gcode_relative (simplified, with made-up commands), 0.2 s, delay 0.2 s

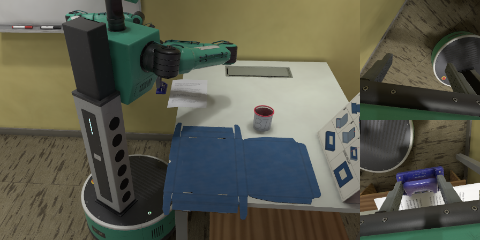R 343 30 64, 0 0 -100, 86 51 0, 64. L 480 271 129, -1 0 -100, -50 -87 1, 100. Base. Camera -950 -1055 1030, 65 48 -59, 58 -82 -2

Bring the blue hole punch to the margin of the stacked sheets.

T1 G91 G1 X3.7 Y-7.5 Z-1.9 A0.0 B0.0 C0.0 S39.7
